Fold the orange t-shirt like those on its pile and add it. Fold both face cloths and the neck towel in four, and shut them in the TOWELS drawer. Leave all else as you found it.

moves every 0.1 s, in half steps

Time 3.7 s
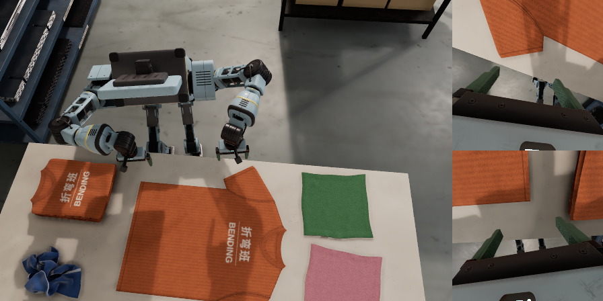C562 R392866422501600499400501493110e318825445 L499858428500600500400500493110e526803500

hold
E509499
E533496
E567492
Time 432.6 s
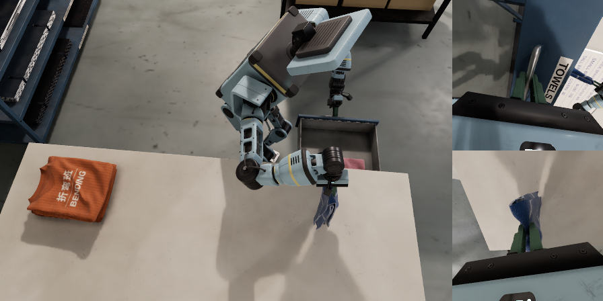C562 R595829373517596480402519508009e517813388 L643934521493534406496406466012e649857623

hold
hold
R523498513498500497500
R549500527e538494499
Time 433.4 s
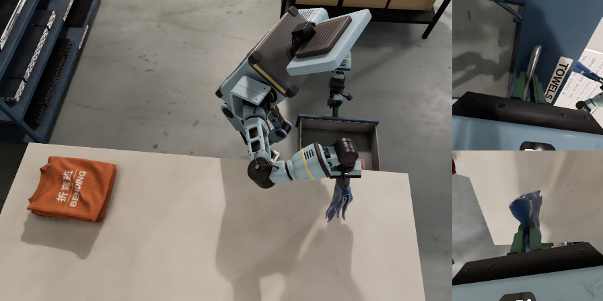C562 R610829383520596479403522507009e528811388 L643934521493534406496406466012e649857623

R551500545502498496500
R549502549502500496500
R549500552502500496500e542484509
R550500553501498494500e538476511
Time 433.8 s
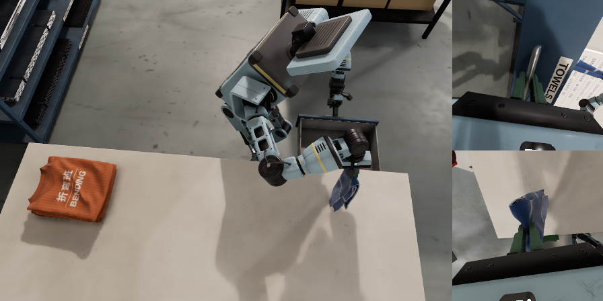C562 R621829394522596481403524507009e538809390 L643934521493534406496406466012e649857624

R549500556501498494500
R546504558504500495500
R544506560502500496500
R544502560502500496500
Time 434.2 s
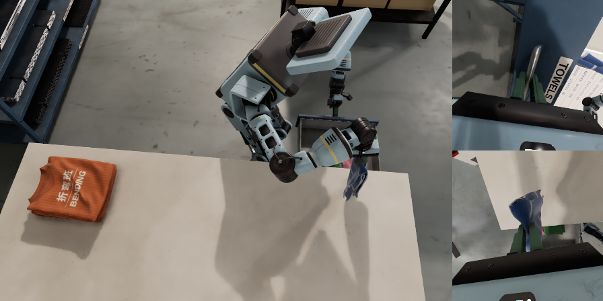C562 R631830407525595482404527507009e548807392 L643934521493534406496406466012e649857623

R544502562502498496500
R543502565502498496500
R544502567501500494500
R543504565501500494500
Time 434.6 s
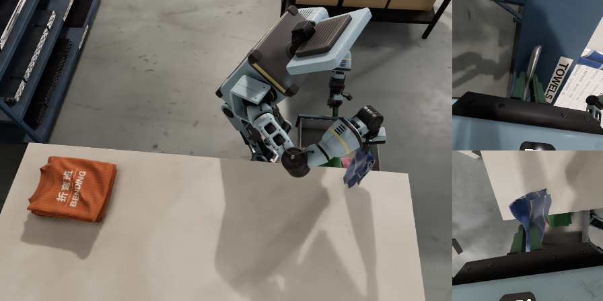C562 R641831421528595484405529507009e559807397 L643934521493534406496406466012e649857623

R541504566502498496500
R540504567502498496500
R539504566502500496500
R537504564503500493500
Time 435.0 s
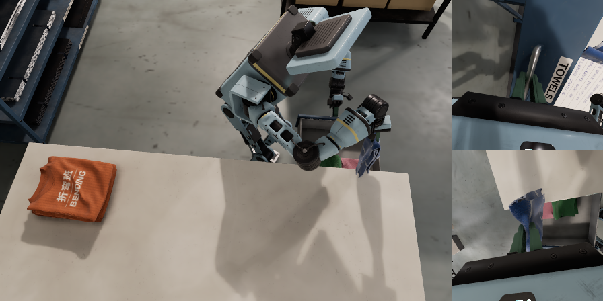C562 R649832435530594486405531507009e570806404 L643934521493534406496406466012e649857623

R537504564
R537506564502498496500e543492536
R537506564502498496500
R535506563504500495500
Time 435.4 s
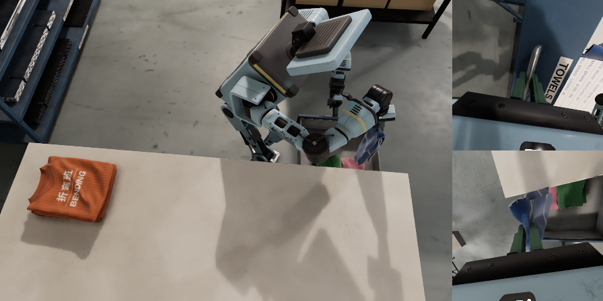C562 R657833449532594488406533507009e579805411 L643934521493534406496406466012e649857624

R535506568504500495500
R535514571505498497500
R534520573505498497500
R534524573507500496500
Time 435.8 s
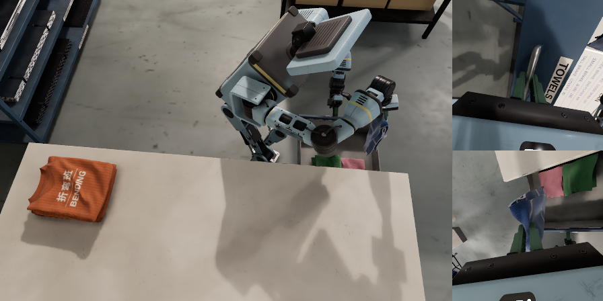C562 R665837465534594491406534508009e588806421 L643934521493534406496406466012e649857623

R532526570507498496500
R529530565505498497500
R525534556505498497500
R523536545507500496500
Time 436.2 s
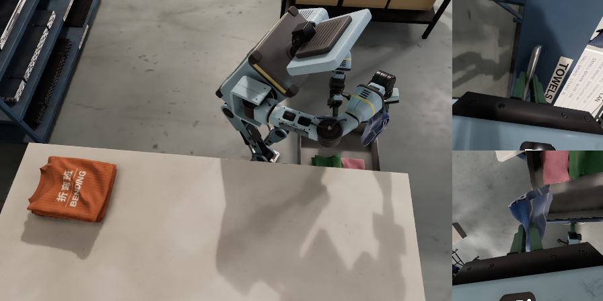C562 R671844478535593496407536508009e595810430 L643934521493534406496406466012e649857623

R520540530505500497500
R516548521
R514558514
R513566513503500498500
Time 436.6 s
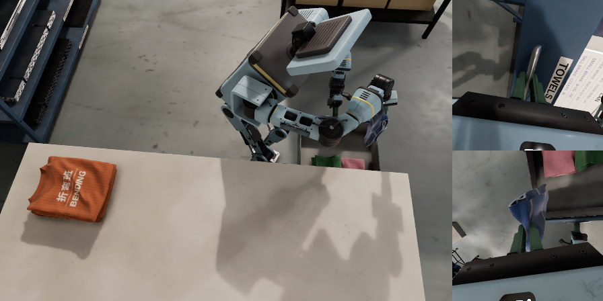C562 R675855483536593497407536509009e597815434 L643934521493534406496406466012e649857623

R511566509
R506560506
R505548504
R503534501
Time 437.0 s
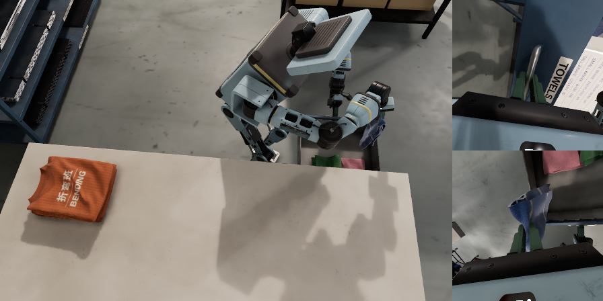C562 R676867484536593498407536509009e598823435 L643934521493534406496406466012e649857623

R500516500502498499500
R500504500
hold
hold
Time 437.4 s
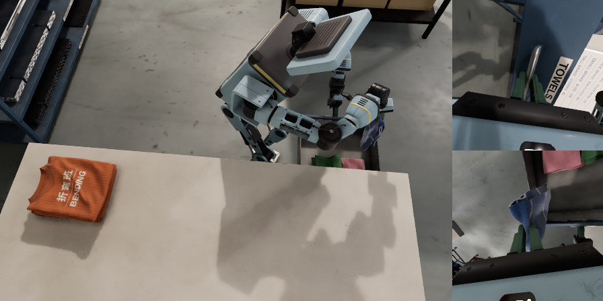C562 R677869484537593499407536509009e597824434 L643934521493534406496406466012e649857623

hold
hold
hold
hold
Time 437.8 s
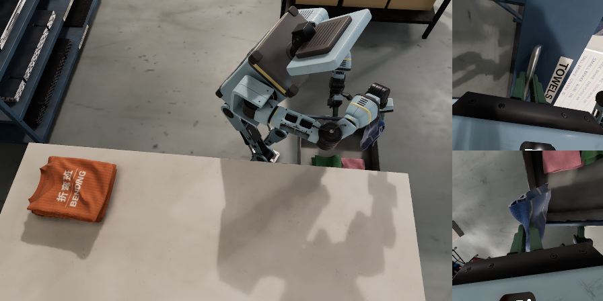C562 R677869484537593499407536509009e597824434 L643934521493534406496406466012e649857623

hold
hold
hold
R500498500500502500500
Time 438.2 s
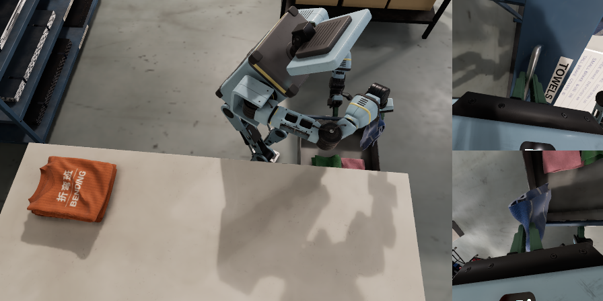C562 R676869484536593499407536509009e597824434 L643934521493534406496406466012e649857623

hold
hold
hold
hold
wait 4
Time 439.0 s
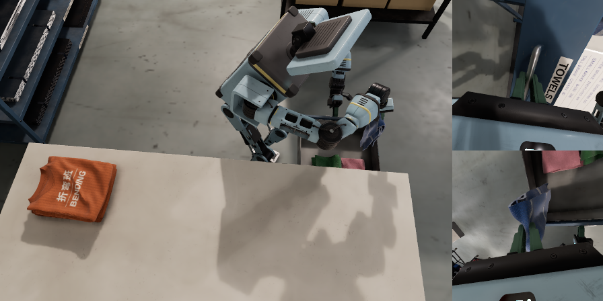C562 R677869484536593499407536510009e598824435 L643934521493534406496406466012e649857623

R500508500
R498516501
R495526503500500500500
R492532503
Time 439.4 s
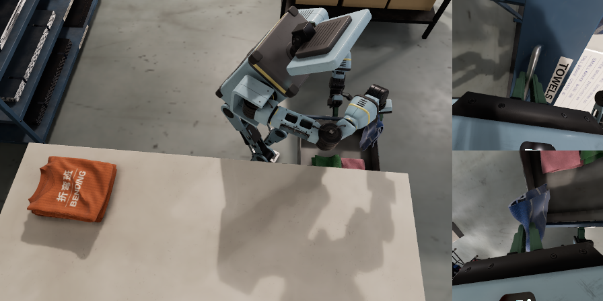C562 R676873485536593499407536510009e597825435 L643934521493534406496406466012e649857623

R488536503501500502500
R482532502
R473526503501500502500
R464522504501500502500
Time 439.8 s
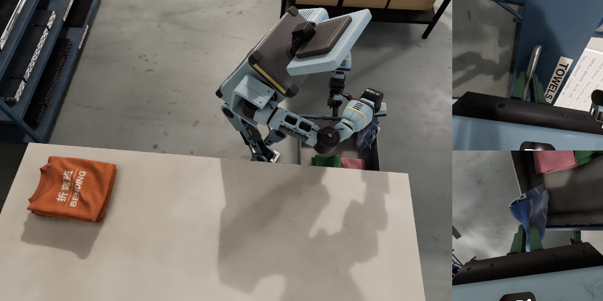C562 R671879485535594500407534510009e596829433 L643934521493534406496406466012e649857623

R457518504504500502500
R452516503
R452516503502500503500
R454516504
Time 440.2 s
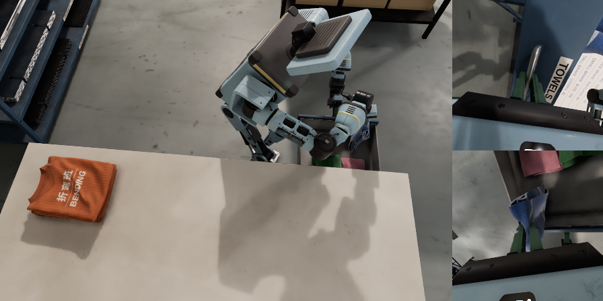C562 R661883486533594502406533510009e592832427 L643934521493534406496406466012e649857623

R456518503502500503500
R456520503502500503500
R457520504503498505500
R457518504
